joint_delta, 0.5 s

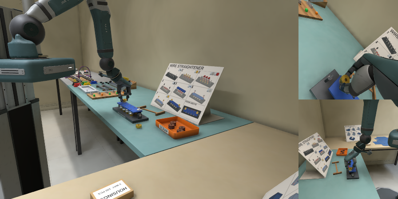R joints -51 45 130 -32 0, 328 356 69, 0 -1 -100, 63 78 0, 11, tips 15 28 124, 15 64 126, 6 44 70. Torso joints 730. Base. Camera 631 -689 331, -14 96 -24, 99 15 0

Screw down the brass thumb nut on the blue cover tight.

R501500501500500507t498496500i502505500m500500501 B500500500
